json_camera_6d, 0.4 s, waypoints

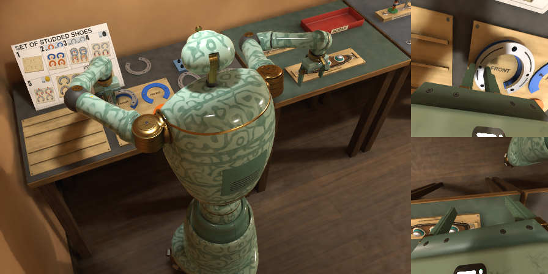R 470 -260 1766, 1 64 77, -86 39 -32, 110. L -430 -160 1792, 2 65 76, 93 -29 22, 22. Base. Camera 1303, -1 -64 -77
{"right": {"position": [0.470, -0.260, 1.766], "rotation": [0.507, 0.657, -0.558, -0.862, 0.395, -0.318], "gripper": 0.110}, "left": {"position": [-0.430, -0.160, 1.792], "rotation": [-0.366, -0.704, 0.609, 0.931, -0.290, 0.224], "gripper": 0.022}, "base": [0.000, 0.000, 0.000]}

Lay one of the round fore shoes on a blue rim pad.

{"right": {"position": [0.470, -0.260, 1.766], "rotation": [0.506, 0.658, -0.558, -0.862, 0.395, -0.318], "gripper": 0.110}, "left": {"position": [-0.430, -0.155, 1.799], "rotation": [-0.359, -0.707, 0.609, 0.933, -0.290, 0.214], "gripper": 0.000}, "base": [0.000, 0.000, 0.000]}
